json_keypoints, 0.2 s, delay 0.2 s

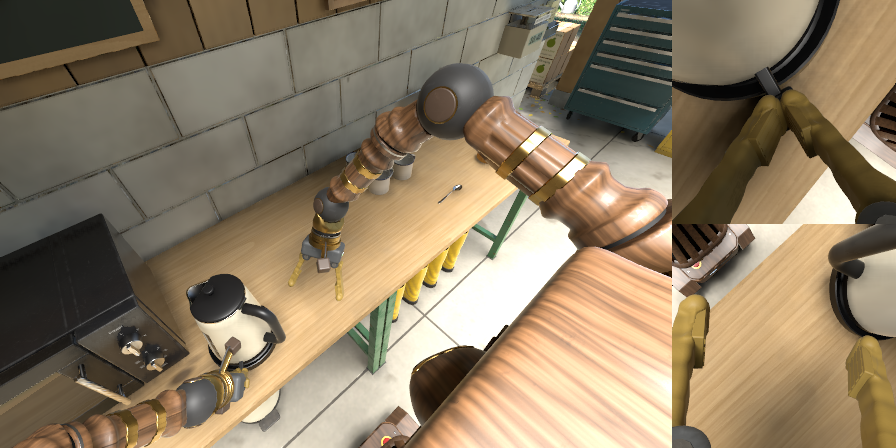R 481 -45 180, -14 41 -90, 82 56 13, 100. L 483 194 45, 35 -30 -89, -66 -75 0, 0. Camera 137 132 793, 56 -40 -73, -63 -77 -6
{"right": {"points": [497.2, -93.5, 288.2, 431.5, -78.2, 172.3, 529.7, -11.3, 187.3]}, "left": {"points": [441.8, 230.5, 151.6, 476.6, 186.9, 45.0, 489.9, 201.9, 45.0]}}

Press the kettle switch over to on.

{"right": {"points": [498.8, -93.3, 287.4, 432.9, -78.0, 171.7, 531.0, -11.1, 186.5]}, "left": {"points": [439.7, 232.5, 162.7, 473.8, 188.8, 55.8, 487.0, 203.8, 55.7]}}
